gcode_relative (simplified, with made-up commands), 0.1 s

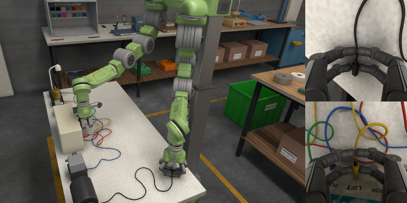R 558 76 48, -2 -16 -99, -5 99 -16, 0, tips 18 -8 131, 18 5 131, -18 11 129, -18 -13 129. L 254 489 0, 0 0 -100, 87 -50 0, 0, tips 19 9 132, 18 -7 132, -18 -15 131, -18 14 131. Base. Camera 658 1135 795, -35 -79 -50, -92 38 5

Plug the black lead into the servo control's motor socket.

T1 G91 G1 X1.7 Y0.3 Z-0.1 A0.0 B0.0 C0.0 S0.3
T2 M100 (thumb) 0.0 -0.2 -1.5
T2 M100 (index) 0.0 1.4 -1.9
T2 M100 (middle) 0.0 3.1 -1.5
T2 M100 (ring) 0.0 -3.3 -1.4
